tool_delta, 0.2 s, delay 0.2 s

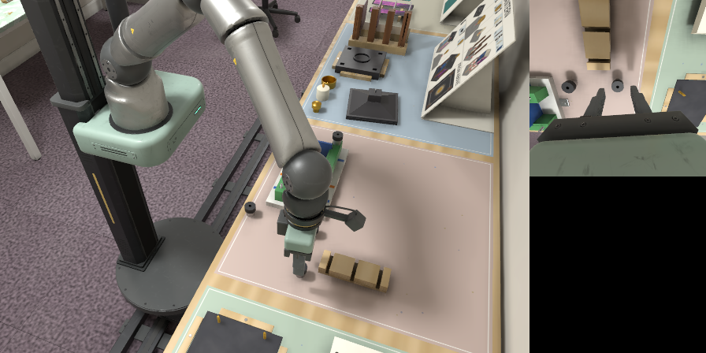R 58 695 478, 0 100 0, -25 0 -97, 46. Camera 754, -1 71 71, 100 2 0

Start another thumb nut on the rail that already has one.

R500500512
